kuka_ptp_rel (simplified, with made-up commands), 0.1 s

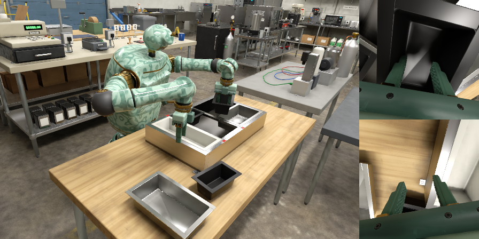R joints 125 69 -95 113 -122 121 -3, 488 -345 917, 1 -1 -100, -10 100 -1, 50. L joints 110 22 -78 92 -135 130 123, 550 80 915, 0 1 -100, 99 17 0, 45. Torso joints 164. Base. Camera 809 -1149 1431, -34 83 -45, 91 41 6

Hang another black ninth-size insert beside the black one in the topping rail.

L: PTP_REL {A1 -0.58, A2 -3.36, A3 0.63, A4 -0.69, A5 -1.04, A6 0.53, A7 -1.96}
L: GRIP(49.7)
